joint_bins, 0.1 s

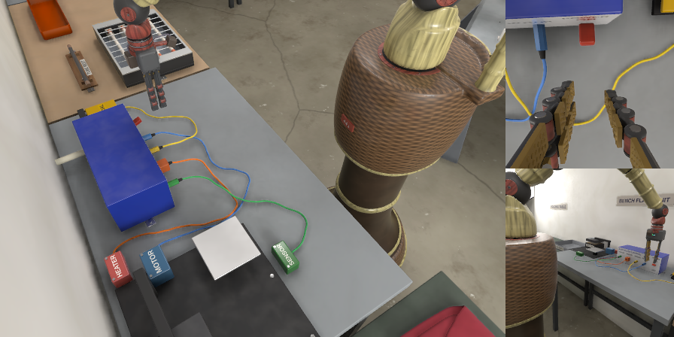R joints 24 48 18 66 0 47 -30, 705 -291 123, 2 0 -100, 11 -99 1, 35. Torso joints 373. Base. Camera 787 594 802, -26 -58 -77, -91 42 -1

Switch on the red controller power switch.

130 120 130 135 128 128 126 139 128 128 128 128
